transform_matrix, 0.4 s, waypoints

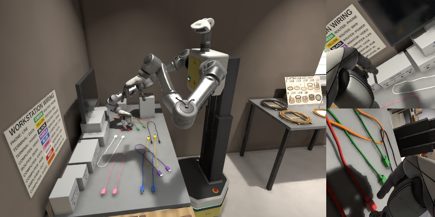R 588 -94 25, -6 54 -84, -99 -11 0, 13, tips 15 30 134, 17 71 135, 7 47 80, -11 43 71. L 557 202 379, 0 0 -100, -100 0 0, 73, tips 9 10 133, 16 -112 134, 7 -47 80, -11 -44 71. Base. Camera 609 1189 776, -20 -88 -42, -98 22 1
right matrix: 0.086 -0.994 -0.061 0.588 -0.834 -0.105 0.542 -0.094 -0.545 0.004 -0.838 0.025; gripper: 0.013; thumb: 0.015 0.030 0.134; index: 0.017 0.071 0.135; middle: 0.007 0.047 0.080; ring: -0.011 0.043 0.071
left matrix: 0.001 -1.000 -0.003 0.557 -1.000 -0.001 0.000 0.202 0.000 0.003 -1.000 0.379; gripper: 0.073; thumb: 0.009 0.010 0.133; index: 0.016 -0.112 0.134; middle: 0.007 -0.047 0.080; ring: -0.011 -0.044 0.071
base: 0.000 0.000 0.000

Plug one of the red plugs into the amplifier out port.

right matrix: 0.088 -0.995 -0.056 0.587 -0.836 -0.104 0.539 -0.094 -0.542 0.000 -0.841 0.008; index: 0.016 0.072 0.135; middle: 0.007 0.047 0.081; ring: -0.011 0.044 0.072
left matrix: 0.001 -1.000 -0.003 0.556 -1.000 -0.001 0.000 0.202 0.000 0.003 -1.000 0.379; gripper: 0.074; index: 0.016 -0.112 0.135
